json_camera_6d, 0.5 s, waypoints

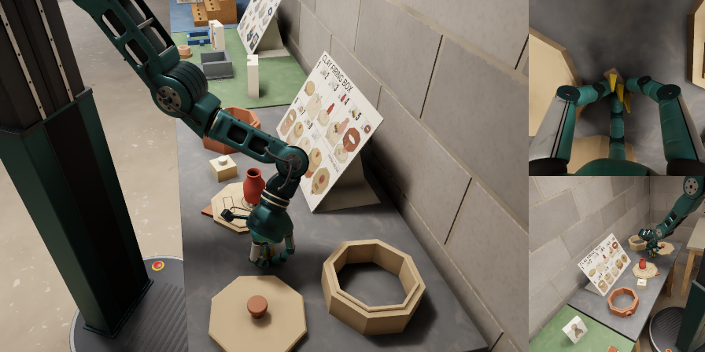R 12 187 905, 1 78 62, 65 -48 60, 18, tips 0 -16 151, 20 12 152, -11 7 151. Base. Camera 725, -1 -78 -62
{"arm": {"position": [0.012, 0.187, 0.905], "rotation": [-0.764, -0.396, 0.510, 0.645, -0.477, 0.596], "gripper": 0.018, "thumb": [0.000, -0.016, 0.151], "index": [0.020, 0.012, 0.152], "middle": [-0.011, 0.007, 0.151]}, "base": [0.000, 0.000, 0.000]}

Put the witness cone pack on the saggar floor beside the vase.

{"arm": {"position": [0.012, 0.155, 0.882], "rotation": [-0.766, -0.393, 0.509, 0.643, -0.486, 0.592], "gripper": 0.003, "thumb": [0.000, -0.012, 0.150], "index": [0.011, 0.006, 0.149], "middle": [-0.006, 0.003, 0.148]}, "base": [0.000, 0.000, -0.001]}
